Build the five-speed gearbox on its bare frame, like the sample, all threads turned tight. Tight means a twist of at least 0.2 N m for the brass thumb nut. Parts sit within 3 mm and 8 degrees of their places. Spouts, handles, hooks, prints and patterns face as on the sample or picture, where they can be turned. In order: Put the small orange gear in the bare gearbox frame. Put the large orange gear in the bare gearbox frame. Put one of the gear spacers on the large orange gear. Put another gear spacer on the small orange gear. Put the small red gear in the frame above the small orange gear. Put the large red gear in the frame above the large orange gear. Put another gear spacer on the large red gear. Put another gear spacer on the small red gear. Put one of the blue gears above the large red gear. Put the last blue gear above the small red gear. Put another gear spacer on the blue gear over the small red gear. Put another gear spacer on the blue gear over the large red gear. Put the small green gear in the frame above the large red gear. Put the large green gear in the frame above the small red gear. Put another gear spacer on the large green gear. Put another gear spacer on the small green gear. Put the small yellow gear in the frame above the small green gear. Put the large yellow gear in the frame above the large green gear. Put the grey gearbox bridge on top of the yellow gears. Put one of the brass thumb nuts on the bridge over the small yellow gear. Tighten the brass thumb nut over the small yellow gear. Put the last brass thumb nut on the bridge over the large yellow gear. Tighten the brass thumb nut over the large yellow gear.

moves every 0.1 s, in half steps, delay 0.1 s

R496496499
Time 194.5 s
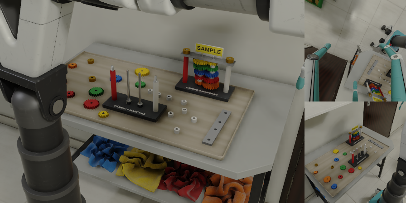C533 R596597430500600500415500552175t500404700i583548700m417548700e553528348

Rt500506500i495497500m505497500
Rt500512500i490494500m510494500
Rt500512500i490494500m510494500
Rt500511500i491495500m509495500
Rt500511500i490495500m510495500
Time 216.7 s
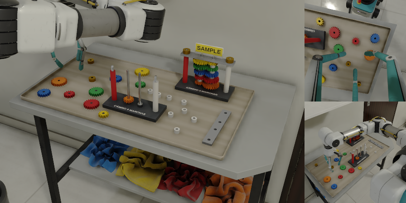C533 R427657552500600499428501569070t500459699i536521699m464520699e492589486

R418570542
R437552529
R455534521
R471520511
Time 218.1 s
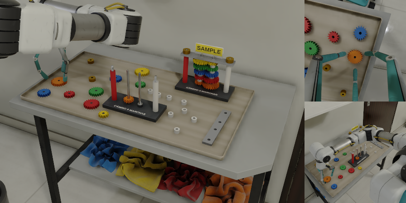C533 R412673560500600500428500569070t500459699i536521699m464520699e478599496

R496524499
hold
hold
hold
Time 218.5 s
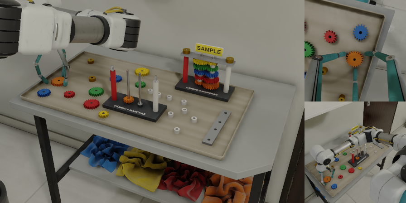C533 R411677560500600500428500569070t500459699i536521699m464520699e477601496

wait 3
R500500500
hold
hold
Rt500505500i496498500m504498500
R498498499
Rt500505500i496498500
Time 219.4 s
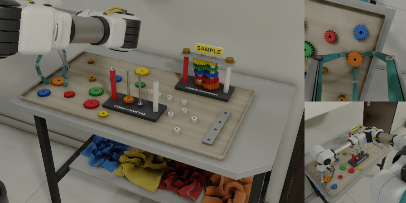C533 R412678560500600500428500569066t500462700i535520699m466520699e477601495

R498498499t500505500i496498500m504498500
Rt500505500i496497500m504498500
Rt500505500i496497500m504497500
Rt500500499i501500500m504497500
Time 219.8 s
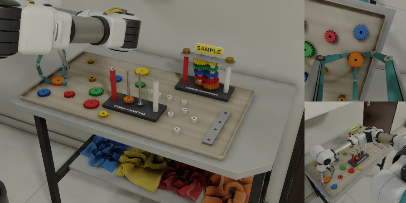C533 R412678560500600500428500569057t500467700i531518699m470518699e477601495

Rt500503499i496498499
Rt500508498i491494498m508495498
Rt500512498i485491497m512493497
Ri485490497m513494497
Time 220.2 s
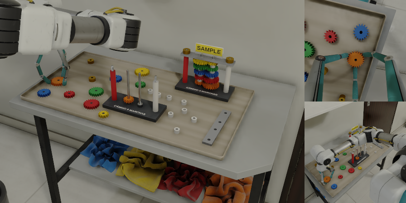C533 R412678560500600500428500569054t500468699i530518699m472516699e477601495

hold
hold
R498486499i486490497
R499470497
R506440494
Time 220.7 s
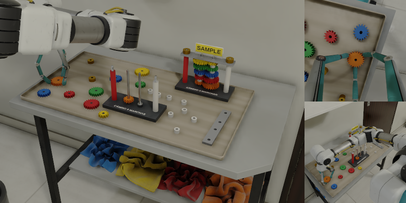C533 R412677560500600500428500569052t500469699i530518699m473516699e477601495

R518418485
R539404471e549448479
R559400457
R578404446
